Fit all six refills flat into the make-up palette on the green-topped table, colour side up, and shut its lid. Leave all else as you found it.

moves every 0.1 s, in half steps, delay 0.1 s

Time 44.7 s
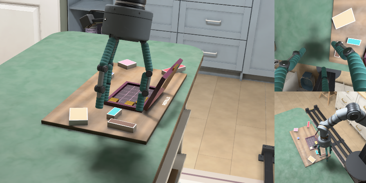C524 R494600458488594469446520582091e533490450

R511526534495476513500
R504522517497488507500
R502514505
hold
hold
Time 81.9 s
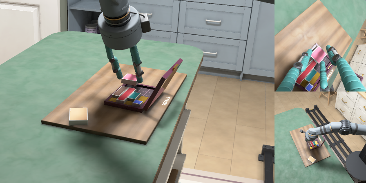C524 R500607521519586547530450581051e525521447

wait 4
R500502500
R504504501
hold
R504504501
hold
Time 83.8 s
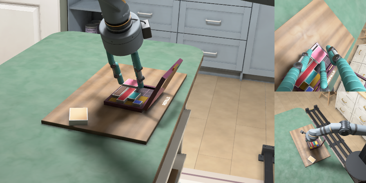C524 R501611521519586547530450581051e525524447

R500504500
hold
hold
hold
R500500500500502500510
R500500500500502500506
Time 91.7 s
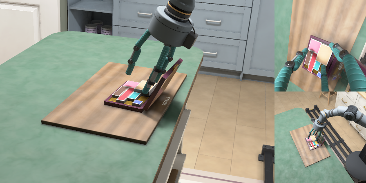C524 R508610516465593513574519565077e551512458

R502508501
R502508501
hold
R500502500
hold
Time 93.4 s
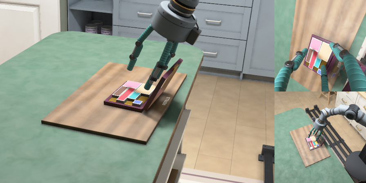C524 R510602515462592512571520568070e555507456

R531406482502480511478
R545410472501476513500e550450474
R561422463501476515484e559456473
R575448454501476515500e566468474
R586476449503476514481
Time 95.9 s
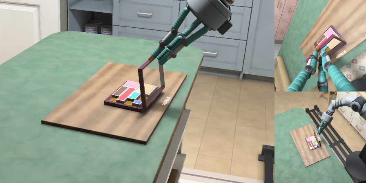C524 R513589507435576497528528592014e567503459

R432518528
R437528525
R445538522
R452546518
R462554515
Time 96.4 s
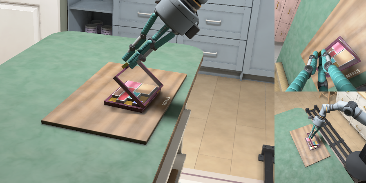C524 R497598514435576496527528592014e557513466

R472556513
R484546509e490546505
R492532505
R497520501
R497514501
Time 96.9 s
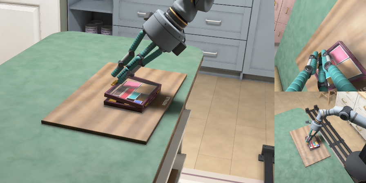C524 R492608516434575497528528592014e554523469

R499510502
R500506500
R500504500
R500504500
hold
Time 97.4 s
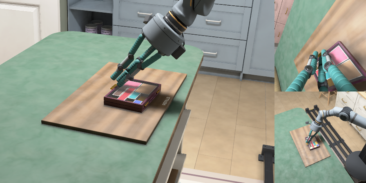C524 R492610516434575497528528592014e554524469

hold
R500490500
R503476499500500500514
R509456499
R515438501500500500528
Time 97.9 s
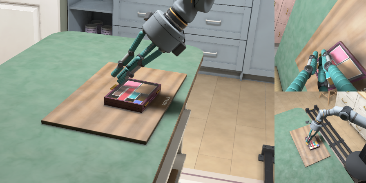C524 R493605516434575497528527592019e555520468

R519430501
R519432501500498500530
R517442500
R517454500498500499527
R510468502
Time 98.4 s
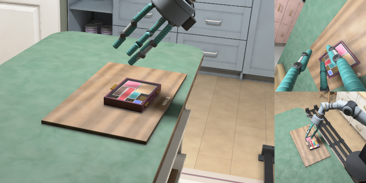C524 R498588516434575498528527592061e558508465

R506480500
hold
R500498500
hold
hold
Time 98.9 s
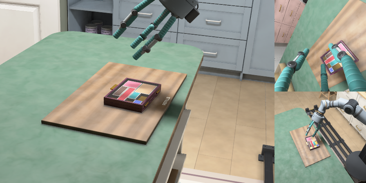C524 R498585516434575497528528592070e559506465

hold
hold
hold
hold
hold
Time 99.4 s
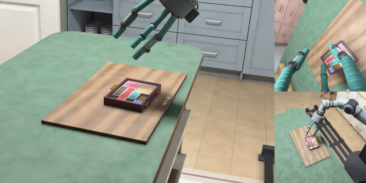C524 R498585516434575497528528592070e559506465

done
